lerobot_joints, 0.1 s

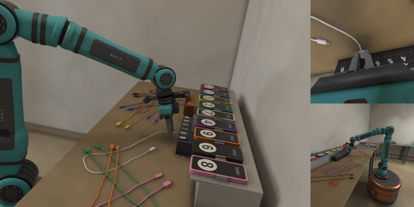R joints -10 -3 115 -7 55 28, 649 82 41, 25 -6 -97, 25 97 0, 15. Camera 494 -807 513, 8 92 -37, 99 -5 10
{"j1.pos": -10.2, "j2.pos": -3.3, "j3.pos": 114.6, "j4.pos": -7.3, "j5.pos": 55.1, "j6.pos": 28.0, "grip.pos": 14}

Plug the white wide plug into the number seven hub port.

{"j1.pos": -10.2, "j2.pos": -3.2, "j3.pos": 114.5, "j4.pos": -7.2, "j5.pos": 55.1, "j6.pos": 28.0, "grip.pos": 0}
